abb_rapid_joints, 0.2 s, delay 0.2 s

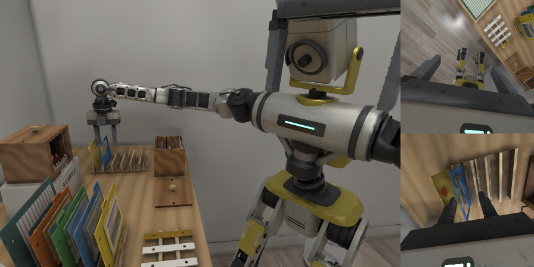R joints 53 82 -40 66 -100 100 -76, 363 -627 109, 0 0 -100, -84 54 0, 48. L joints 156 21 -125 78 -32 102 -136, 382 130 415, 0 0 -100, 0 -100 0, 110. Torso joints 337. Base. Camera 656 228 448, -64 -69 -33, -74 67 4
T_ROB_R: MoveAbsJ [53.0,82.0,-39.8,65.8,-99.9,100.3,-76.3], vmax, fine, tool0;
T_ROB_R: g_MoveTo 48.0;
T_ROB_L: MoveAbsJ [156.3,21.1,-124.8,78.1,-32.1,102.4,-136.2], vmax, fine, tool0;
T_ROB_L: g_MoveTo 110.0;
Set_torso [336.7];
Set_base [0.0,0.0,0.0];

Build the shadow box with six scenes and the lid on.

T_ROB_R: MoveAbsJ [53.1,81.9,-39.8,65.4,-100.0,100.4,-76.6], vmax, fine, tool0;
T_ROB_R: g_MoveTo 0.0;
Set_base [-0.2,0.1,0.0];
